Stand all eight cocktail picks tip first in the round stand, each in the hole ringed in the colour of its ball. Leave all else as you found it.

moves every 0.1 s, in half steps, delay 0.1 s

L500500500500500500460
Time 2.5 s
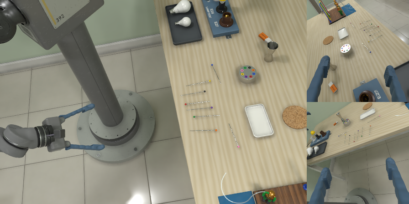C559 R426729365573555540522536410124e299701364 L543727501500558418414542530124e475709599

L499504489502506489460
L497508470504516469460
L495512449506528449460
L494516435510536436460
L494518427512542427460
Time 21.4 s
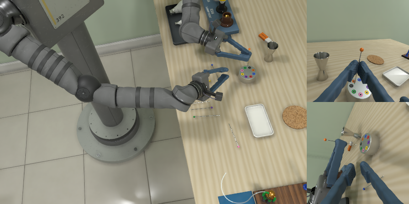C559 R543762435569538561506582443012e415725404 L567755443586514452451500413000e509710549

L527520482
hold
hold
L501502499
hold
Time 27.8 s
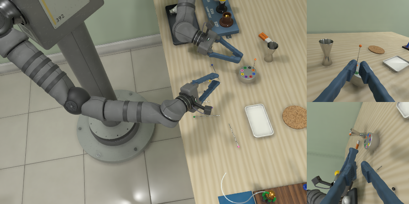C559 R530756423568525569513589455016e403732393 L557761449585521452451500413006e508710554

hold
hold
R487494491504498498500 L481486491502498518504
R475490480507496495500 L459472482505496537504
R463488469510494495500 L439464469506492556504
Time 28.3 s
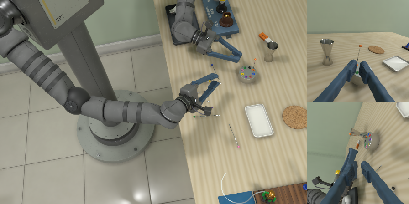C559 R529756423568524569513589456016e403732393 L556760449585522452451500413006e508710555

R460486467511494494500 L427468461508488569500
R460486467511494494500 L420480454509484579497
R460486467511494494500 L414492449513480584500
R459486468511494494500 L410504445517476588500e528468401
R462486468511494497500 L408516444520474591500
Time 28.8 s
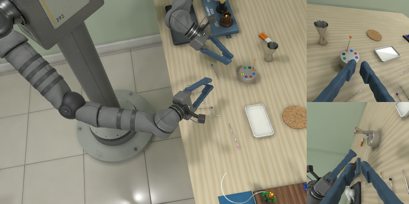C559 R522753417566517573517591463016e398733389 L544755442572557461463484409006e512704549

R462488471511492497500 L408526441521470590500
R465488471510494495500e485504489 L409536442524468587500
R466488472510494495500e485504492 L414550443527466581500
R468488473510494495500 L417560446529466575500
R471490476508494497500 L424574453529468567500
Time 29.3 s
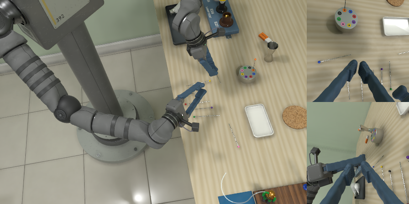C559 R515751411564510576521593470016e394734386 L528761431534592481491483402004e515700526

R473492479 L434580459525472558500
R482494484504498498500 L452564473518480540500
L472540486511488524500
hold
hold
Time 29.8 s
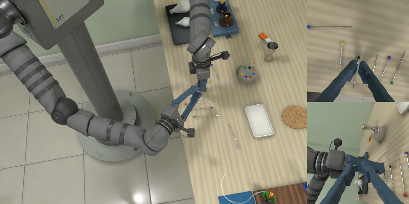C559 R511749407562506578523594474016e392734385 L516773424501600499511499401004e512703508

hold
hold
L507518501499502499500
L513534501
L514542502
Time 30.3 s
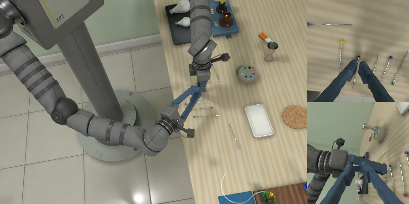C559 R511749407562506578524594474016e392734385 L516775424500600500512500401004e512703507

L511538502500502500500
L509526502
L509514502
L509508502500500500497
R500500500
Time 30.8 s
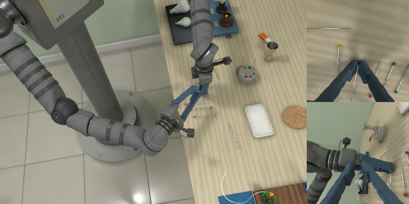C559 R510749407562506578524594474016e392734385 L518780424500600500511500401003e511706507

hold
hold
hold
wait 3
R497502503503498500500 L499496504
R492504506504496501500 L500480503500502497500
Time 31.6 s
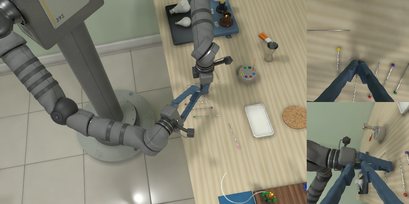C559 R510749407562506578524594474016e392734385 L519780424500600499511500401000e511706507

R488504510506494503500 L510456495492506485500
R484504515506492503500 L519430485484512470500
R481504515509492502500 L530414476477518454500
R481506518509492502500 L535408470472524442500
R480506519510492504500 L541406467470526432500
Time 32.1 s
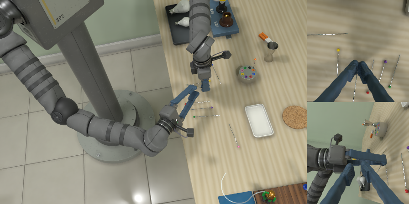C559 R508750409559503581523595479016e392735385 L522770422515598492504491401000e513702512

R481506521510492504500 L542408463470526426500
R483504519510492504500 L542412463471526425500
R487504520509492502500 L539414463474524425500
R492504520507492504500 L535420467475520429500
R500502521506492503500 L530430473479516437500
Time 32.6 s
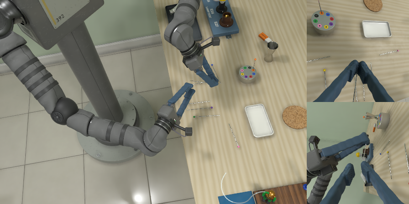C559 R505751413555500584522596486016e391736386 L529755416551581471482477404000e514701517

R525498526 L520450481487512455500
R548492530
R558490531
R554492527
R535494518 L500498500499500499500
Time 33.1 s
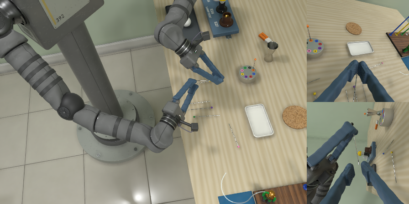C559 R511750418552498585522597489016e401732390 L533745413569560460467476408000e514702518

hold
hold
hold
L500500500
hold
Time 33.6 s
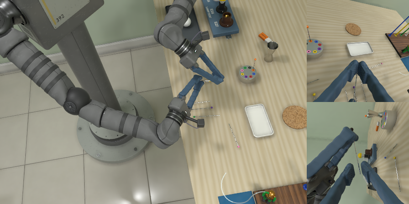C559 R514749420552498585521597489016e404730392 L533745413569560460467476409000e514702518

hold
R501504499498500496500
R504506498497498492500
R504506498
hold
R500502500500500497500
hold
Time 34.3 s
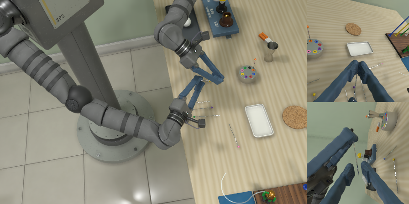C559 R514750420551498586525596488016e406728393 L533745413569560460467476409000e514702518

hold
hold
R500500500500500500484
hold
hold
hold
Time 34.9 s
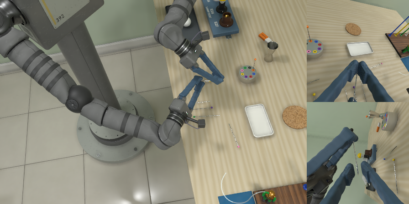C559 R514750420551497586525596488016e406728393 L533745413569560460467476409000e514702518

hold
hold
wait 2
L500500500500500500510
hold
hold
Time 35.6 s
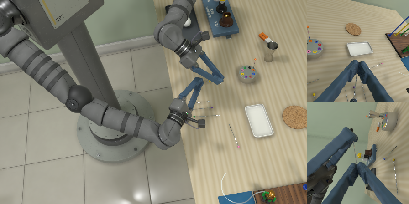C559 R514750420551497586525596488000e406728393 L533745413569560460467476409002e514702518

hold
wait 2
L497502500503502508500
L489506503508506524500
L479510505516512542500
L471514508523516558500
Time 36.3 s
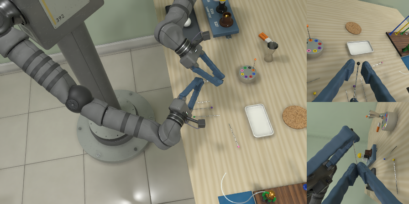C559 R514750420551497586525596488000e406728393 L532746413567563460467476408016e514702518

L464516510525518568500
L459514509526518575500
L459512509525518574500
L461508508523518570500
L468504506518516554500
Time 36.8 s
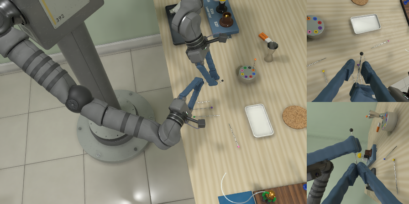C559 R514750420551497586525596488000e406728393 L527749415531589467468477408016e516695519

hold
L487500502505506518500
hold
L497500500500500503500
hold
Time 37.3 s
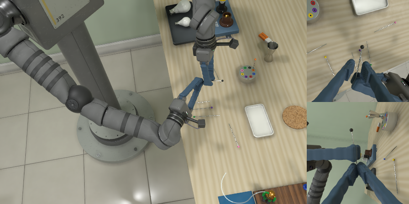C559 R514750420551497586525596488000e406728393 L522749415506596473467476409016e516693516

hold
L500500500500500500484
hold
hold
hold
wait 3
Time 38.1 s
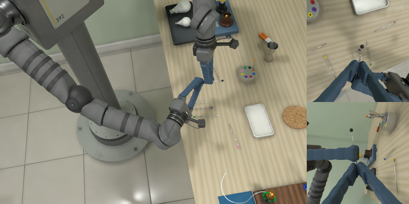C559 R514750420551497586525596488000e406728393 L522749415506596473467476409000e516693516

hold
hold
hold
R500500500500500500510
R500500500500500500506
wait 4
R490502493
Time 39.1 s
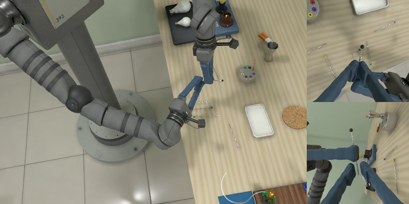C559 R514750420551497586525596488012e406728393 L522749415506596473467476409000e516693516

R468506482
R462506479497502506500 L510500509497500492500
R477498487494504513500 L525500526492500474500
R501492501491508522500 L543500547484498453500
R525490514489510530500 L560500565479498437500
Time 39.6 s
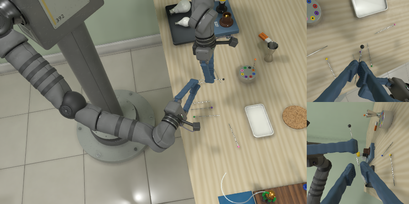C559 R510751417553501585522597486012e400732389 L524749417512595471466477409000e516693518

R538496521486514536500 L569500576475498426500
R549500526486516539500 L575500581475498418500
R557506530485520540500 L576500586475496412500
R562510532485522543500 L579500585476496408500
R567516534484524545500e539472511 L580502584477494406500
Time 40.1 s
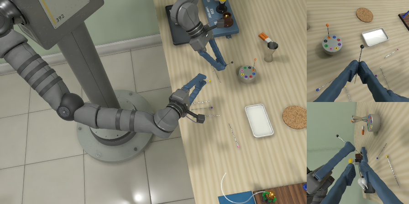C559 R519751422558524578493597475012e399730387 L540750434560568458456484411000e514700543

R568522535484526545500 L580504581479492408500
R571528535482528543500 L577508576480490415500
R570532533482530541500 L573510566484490423500
R567536534483530539500 L571516543487492440500
R562540532483528536500 L574522513492494461500
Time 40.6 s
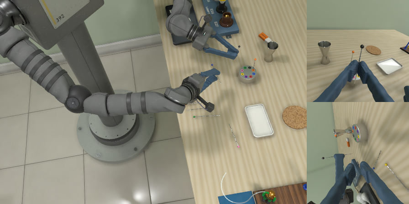C559 R532756429560548564462587469012e410723392 L555752447587523457457497410000e508710554

R558544528486528533500 L573526488e501516469
R552548526487526529500 L568526475e507506463
R539542519490522523500 L556524478500500497500
R526528513 L540522482
L525518490
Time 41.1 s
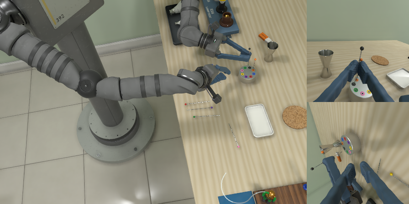C559 R541764434559563551443577471012e419716400 L566756445590514458458500409000e509712549

R504506501 L511512494
hold
hold
hold
L501500501506500508500
L501498501508500515500
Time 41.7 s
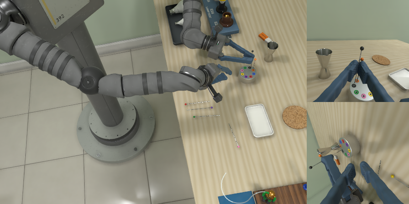C559 R542765434558564549441576471012e421715402 L568758444590514458458500409000e509713547

L501498501508500515500
hold
hold
hold
hold
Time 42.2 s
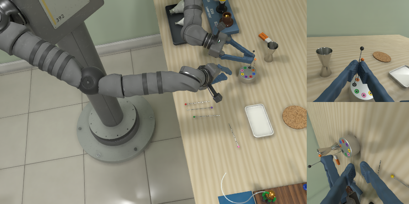C559 R542765434558564549441576471012e421715402 L568758444588522459458500409000e510711548

hold
L499500499
L497502500
L497506500
L499510501
L500512500
L500512500
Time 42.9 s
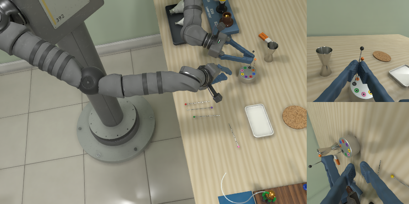C559 R542765434558564549441576471012e421715402 L568758444588522459458500409000e510711548

L500510500
hold
hold
hold
hold
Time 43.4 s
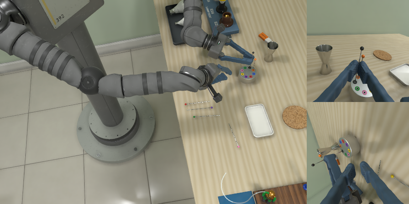C559 R542765434558564549441576471012e421715402 L568760444588522459458500409000e509712547

L500516500
L500532500
L500540500
L500536500
hold
L500512500
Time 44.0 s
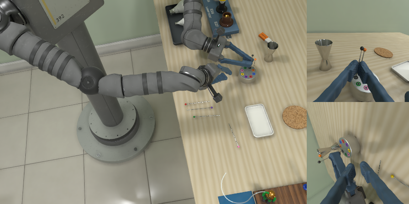C559 R542765434558564549441576471012e421715402 L568765444588522459458500409000e509714546

hold
hold
hold
R490502488506514517495 L500500500500500500510
R479502473512530535500
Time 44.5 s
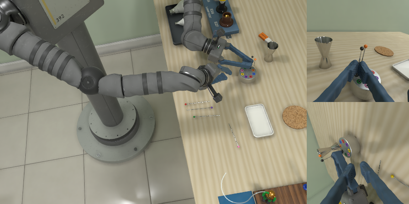C559 R542765434558565549440575472012e421715402 L568766444588522459458500409000e508715546

R465502455518548552500
R458502445521560563500
R450504441523572570500 L500500500500500500505
R446504435522582574500 L497500500500500500492
R443506432519590574500 L490498505
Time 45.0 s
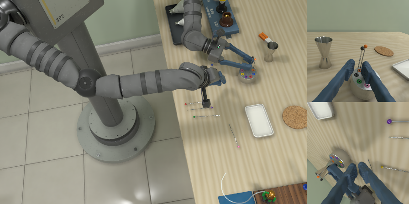C559 R534766424547580538412547510004e420709396 L568766444588522458457500410016e508715546

R440506426516598574500 L475494513
R440508424511604572500 L447484525
R437510424508608569500 L420474535499500501500e494490543
R438512425502608564500 L398472535492506512500
R438514428497608557500 L386476524484514523500
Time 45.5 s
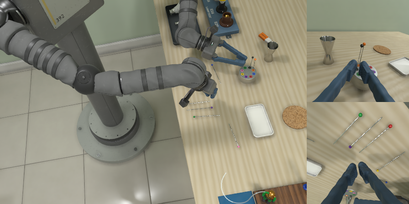C559 R523767410526594521428504569004e423701395 L558763448588523458457499410006e507714551

R443520432491604551500 L382488511476522535500
R446524437487600545500 L381498500472526542500
R452530440485592538500 L388508495472526545500
R458532448483580531500 L399510495475524545500
R470526465487556520500 L429508495482518532500
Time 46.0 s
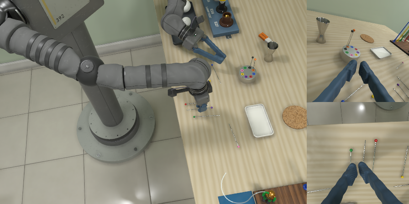C559 R514771399507600505479496598004e426697399 L538762449575534443449475418006e506709561

R482516481 L459504498
R491508492495514506500
L493502499
hold
R500500500
